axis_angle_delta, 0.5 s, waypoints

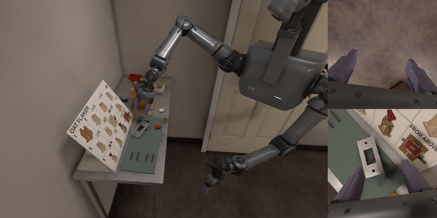R 514 -514 966, 50 0 -87, 4 -100 2, 72. L 460 -10 655, 2 -4 -100, -95 30 -3, 94. Base. Camera 1025 130 1623, -58 -52 -63, -67 74 0

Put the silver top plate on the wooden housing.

right position: 3.1 3.8 -4.4; rotation: -0.17 -0.33 0.93 8.9
left position: 0.0 0.0 0.0
base: 0.0 0.0 0.0
